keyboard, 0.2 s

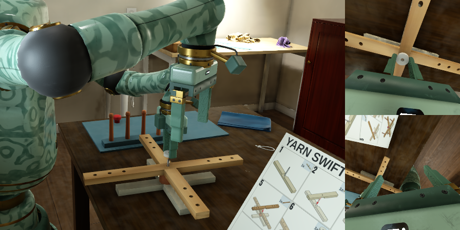R 50 267 692, 0 100 -1, -45 -1 -89, 110. L 18 474 1009, 0 100 1, 40 0 -92, 32. Base. Camera 585, 2 34 94, 100 -5 0

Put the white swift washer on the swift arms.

L> f2 s5 x9
